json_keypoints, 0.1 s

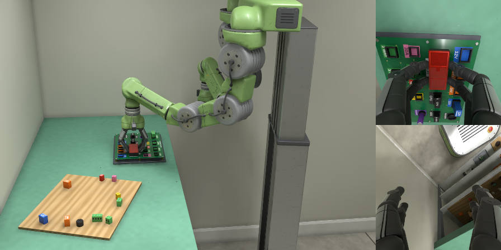R 189 -439 43, 0 0 -100, 50 87 0, 126, tips 18 -74 147, 18 74 147, -18 74 147, -18 -74 147. L 479 -80 39, 0 0 -100, 98 19 0, 33, tips 18 25 146, 18 -25 146, -18 -25 146, -18 24 146. Base. Camera 182 1585 805, 4 -93 -37, -100 -5 2
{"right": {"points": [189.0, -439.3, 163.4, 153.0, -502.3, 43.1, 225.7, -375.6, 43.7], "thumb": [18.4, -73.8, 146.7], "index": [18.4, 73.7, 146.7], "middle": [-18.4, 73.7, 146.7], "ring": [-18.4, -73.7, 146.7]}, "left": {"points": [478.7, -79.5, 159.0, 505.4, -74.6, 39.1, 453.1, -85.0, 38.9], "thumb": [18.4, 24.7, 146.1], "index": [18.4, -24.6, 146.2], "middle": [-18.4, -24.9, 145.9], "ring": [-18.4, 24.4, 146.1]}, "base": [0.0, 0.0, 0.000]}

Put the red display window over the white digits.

{"left": {"points": [479.3, -79.8, 158.5, 508.4, -74.4, 38.7, 451.3, -85.8, 38.4], "thumb": [18.4, 27.4, 146.2], "index": [18.4, -27.0, 146.2], "middle": [-18.4, -27.3, 145.9], "ring": [-18.4, 27.2, 146.2]}, "base": [0.0, -0.1, 0.000]}
